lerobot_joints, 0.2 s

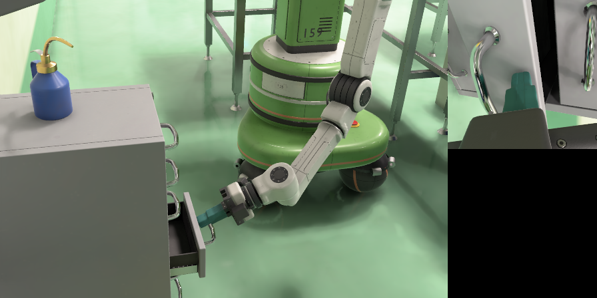R joints 37 6 21 53 -97 -30 21, 549 -497 296, 0 -91 -42, 0 -42 91, 0. Torso joints 105. Camera 1586 -705 1142, -83 21 -51, 23 97 2
{"j1.pos": 36.5, "j2.pos": 5.6, "j3.pos": 21.2, "j4.pos": 53.1, "j5.pos": -97.2, "j6.pos": -30.1, "j7.pos": 20.9, "grip.pos": 0, "t1.pos": 104.7}

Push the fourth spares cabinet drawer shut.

{"j1.pos": 44.7, "j2.pos": 12.5, "j3.pos": 22.1, "j4.pos": 44.8, "j5.pos": -109.5, "j6.pos": -24.6, "j7.pos": 27.0, "grip.pos": 0, "t1.pos": 104.6}
